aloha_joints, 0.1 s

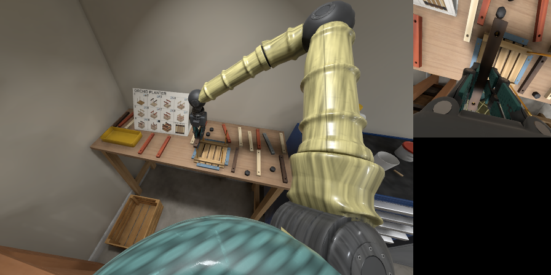R joints 126 41 31 111 108 52 -90, 688 -279 174, 0 0 -100, -65 -76 0, 21. Torso joints 792. Base. Head -27 46. Camera 121 -37 781, 62 -32 -72, -45 -89 0
[2.206, 0.716, 0.540, 1.943, 1.879, 0.906, -1.569, 0.19, 0.792, 0.000, 0.000, 0.000, -0.472, 0.803]

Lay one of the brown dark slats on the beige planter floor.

[2.167, 0.706, 0.533, 1.933, 1.851, 0.873, -1.553, 0.00, 0.792, 0.000, 0.000, 0.000, -0.471, 0.803]
